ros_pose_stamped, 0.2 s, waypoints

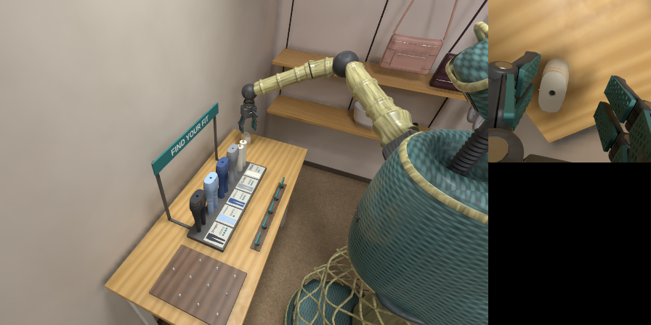R 760 -614 126, 0 0 -100, 75 66 0, 68. Camera 413 579 963, 21 -71 -67, -95 -32 4
pose: {position: {x: 0.7602, y: -0.6138, z: 0.1258}, orientation: {x: -0.411, y: -0.912, z: 0.000, w: 0.002}}
gripper: {position: 0.0676}

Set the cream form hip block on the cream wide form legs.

pose: {position: {x: 0.7730, y: -0.6454, z: 0.0899}, orientation: {x: -0.375, y: -0.927, z: 0.001, w: -0.003}}
